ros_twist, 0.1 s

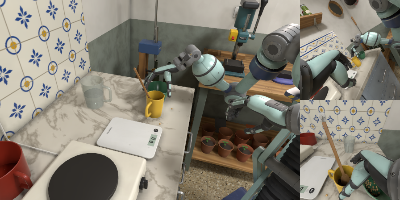R 360 -506 112, 42 29 -86, 59 -81 1, 96, tips 15 -12 123, 21 104 125, 4 106 125, -13 107 122. L 327 -120 220, 3 -42 -91, -8 90 -42, 36, tips 15 -21 124, 22 -72 126, 4 -73 126, -12 -73 122. Camera 768 108 567, -43 -70 -56, -87 49 5

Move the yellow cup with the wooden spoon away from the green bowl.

right_twist: {linear: {x: 0.041, y: 0.033, z: -0.085}, angular: {x: 0.00, y: 0.00, z: 0.00}}
right_gripper: {position: 0.096}
right_thumb: {thumb_x: 0.000, thumb_y: 0.000, thumb_z: 0.000}
right_index: {index_x: 0.000, index_y: 0.000, index_z: 0.000}
right_middle: {middle_x: 0.000, middle_y: 0.000, middle_z: 0.000}
right_ring: {ring_x: 0.000, ring_y: 0.000, ring_z: 0.000}
left_twist: {linear: {x: 0.000, y: 0.000, z: 0.000}, angular: {x: 0.00, y: 0.00, z: 0.00}}
left_gripper: {position: 0.037}
left_thumb: {thumb_x: 0.000, thumb_y: 0.000, thumb_z: 0.000}
left_index: {index_x: 0.000, index_y: 0.000, index_z: 0.000}
left_middle: {middle_x: 0.000, middle_y: 0.000, middle_z: 0.000}
left_ring: {ring_x: 0.000, ring_y: 0.000, ring_z: 0.000}
